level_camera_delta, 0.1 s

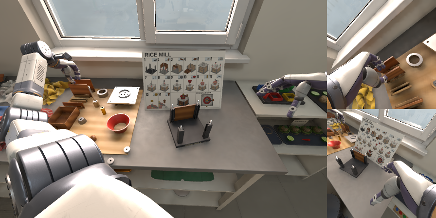R 384 320 366, -41 90 -15, -36 0 93, 96, tips 15 -12 123, 21 106 124, 4 106 125, -13 107 122, -28 104 102. L -483 414 665, 0 100 1, -4 1 -100, 23, tips 15 -28 124, 24 -65 126, 6 -66 125, -10 -40 66, -21 -39 59. Base. Camera 540, 0 69 72, 100 0 0

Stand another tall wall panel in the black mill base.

Rt500500500i500500500r500500500l500500500 L499516500499500501499i500500500m501499500r500500500l500500500 B500500500
